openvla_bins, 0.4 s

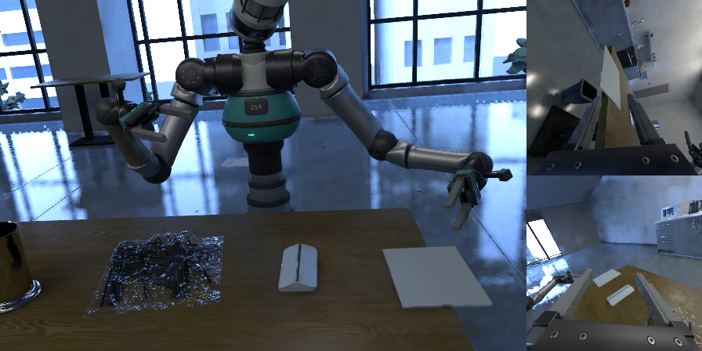R -194 -109 1034, 81 21 -55, -55 62 -57, 80. L 431 89 1066, -55 51 -66, -40 -86 -32, 48. Camera 514, -9 -94 -32

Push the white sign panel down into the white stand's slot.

128 128 128 128 128 128 255 128 157 134 120 97 167 154
